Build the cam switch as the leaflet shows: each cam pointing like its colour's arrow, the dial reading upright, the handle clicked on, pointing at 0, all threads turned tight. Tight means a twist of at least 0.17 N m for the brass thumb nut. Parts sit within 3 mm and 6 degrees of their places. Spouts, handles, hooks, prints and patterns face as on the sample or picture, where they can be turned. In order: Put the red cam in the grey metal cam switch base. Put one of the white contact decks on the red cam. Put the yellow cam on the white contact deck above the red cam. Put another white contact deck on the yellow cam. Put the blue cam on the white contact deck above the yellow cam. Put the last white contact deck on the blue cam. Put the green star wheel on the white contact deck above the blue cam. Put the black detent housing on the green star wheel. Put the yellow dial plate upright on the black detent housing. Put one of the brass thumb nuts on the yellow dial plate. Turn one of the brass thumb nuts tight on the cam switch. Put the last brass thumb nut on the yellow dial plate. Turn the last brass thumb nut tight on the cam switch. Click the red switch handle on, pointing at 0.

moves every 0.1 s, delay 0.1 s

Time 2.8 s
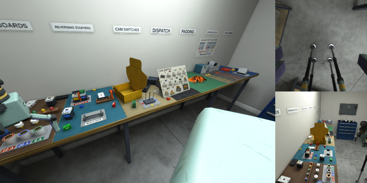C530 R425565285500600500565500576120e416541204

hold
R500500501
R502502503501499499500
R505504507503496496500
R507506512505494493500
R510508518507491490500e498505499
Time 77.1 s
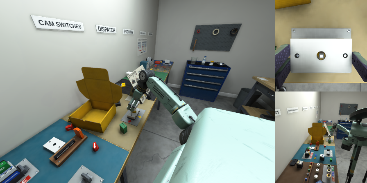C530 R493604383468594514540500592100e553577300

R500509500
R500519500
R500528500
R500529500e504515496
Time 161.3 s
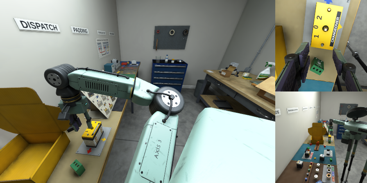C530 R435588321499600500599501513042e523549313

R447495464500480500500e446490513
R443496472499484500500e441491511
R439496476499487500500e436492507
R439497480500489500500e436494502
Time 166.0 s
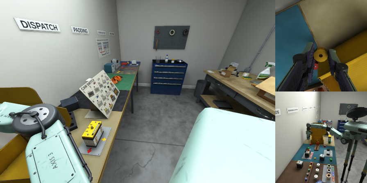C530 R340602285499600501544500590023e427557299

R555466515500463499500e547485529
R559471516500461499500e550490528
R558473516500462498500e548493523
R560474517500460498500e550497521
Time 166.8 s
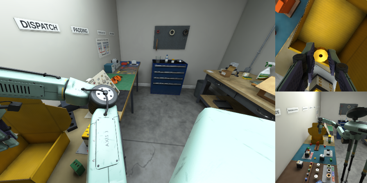C530 R389579299499600500440499580023e468550319

R562500523500466498500e565498502
R562508526500467498500e567501498
R560513529500468499500e566505494
R557516533499467499500e562508491
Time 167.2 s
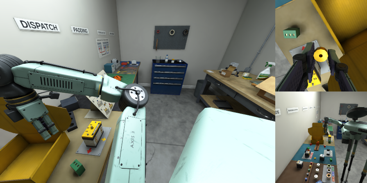C530 R415579310499600501409499541023e496550321

R551517539499466499500e554508488
R541517548500463499500e542505488
R529516552500463500500e526501490
R517516549501468500500e511505497
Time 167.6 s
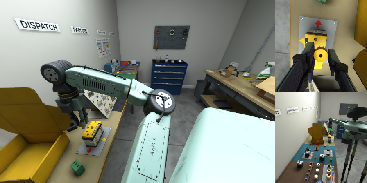C530 R435587328500600499401499490023e519553317

R510517542501474500500e502512504
R504518527501484500500e501507502
R501517513501492500500e503497498
R500511504e503495497
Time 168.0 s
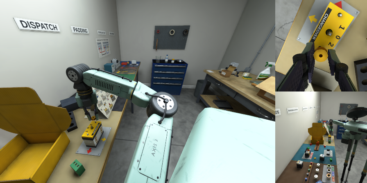C530 R439594343500600499409499459023e522556317

hold
hold
hold
hold
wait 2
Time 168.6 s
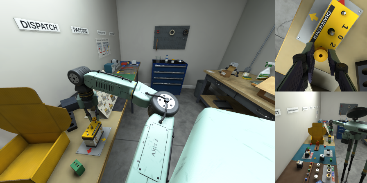C530 R439596343500600500409500458023e523555316

R500499500
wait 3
R500504500
R499508500
R499508500
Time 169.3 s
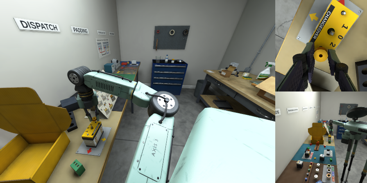C530 R439596343500600500409500458023e523555316

R500506500
R500505500
R500505500
hold
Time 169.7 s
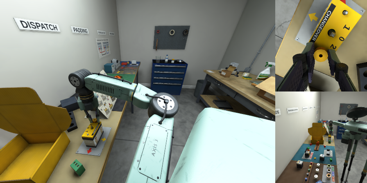C530 R438599343500600500409500458023e523557317

hold
R500501500500521500500e501492497
R500501500500542500500
R500501500500551500500e501483493
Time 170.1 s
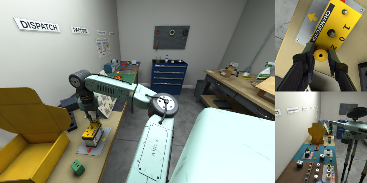C530 R438600343500600500405500468023e523556316

R500501500500550500500
R500501500500551500500
R499501500500551500500e500498499
R499501500500551500500
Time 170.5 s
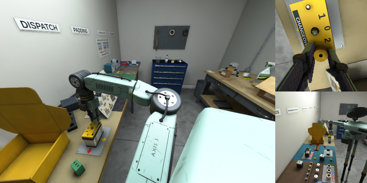C530 R439600343500600500409500542023e523550314

R499501500500551500500e500502501
R499501500500551500500
R499501500500550501500e500501500
R499501500500551501500e501502500
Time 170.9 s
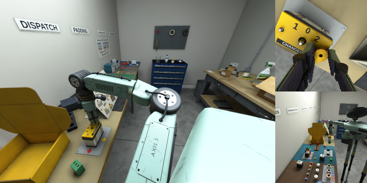C530 R439600343500600500464500593023e523550314

R499501500500552501500
R499501500500552500500e500502501
R499501500500551500500
R499501500500550501500e500504502
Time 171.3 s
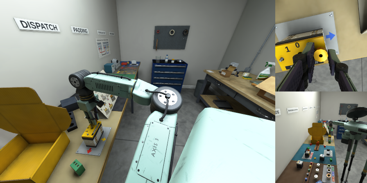C530 R439600344500600500539500592023e523550314

R499501500500551501500
R498500500500551500500e500502501
R498500500500551500500e498503502
R499500500500550501500
